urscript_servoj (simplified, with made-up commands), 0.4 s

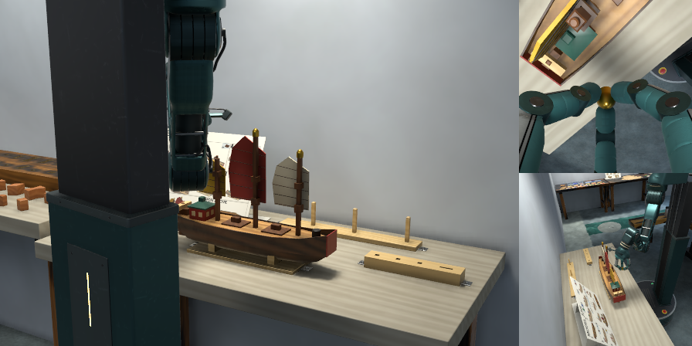R joints -51 22 122 -18 -106 -164, 361 297 992, 1 0 -100, -91 -41 -1, 12, tips 0 -14 152, 13 7 153, -13 7 152. Torso joints 698. Base. Camera -812 -935 1377, 74 63 -24, 65 -76 0
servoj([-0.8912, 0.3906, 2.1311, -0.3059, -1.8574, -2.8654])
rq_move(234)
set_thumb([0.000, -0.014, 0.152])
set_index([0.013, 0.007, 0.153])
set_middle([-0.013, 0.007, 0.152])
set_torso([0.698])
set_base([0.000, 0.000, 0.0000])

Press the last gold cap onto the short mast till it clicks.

servoj([-0.7475, 0.5496, 2.0634, -0.2619, -1.9350, -2.9427])
rq_move(255)
set_thumb([0.000, -0.005, 0.148])
set_index([0.002, 0.001, 0.147])
set_middle([-0.002, 0.002, 0.147])
